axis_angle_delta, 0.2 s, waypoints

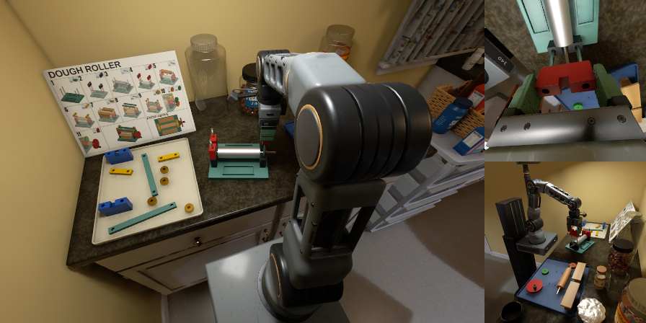R 444 -80 172, -1 0 -100, 95 -32 0, 75. Base. Camera 12 142 602, 59 -20 -78, -32 -95 0

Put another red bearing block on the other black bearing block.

position: 0.0 0.0 -0.5; gripper: 6.6
base: 0.0 0.0 0.0
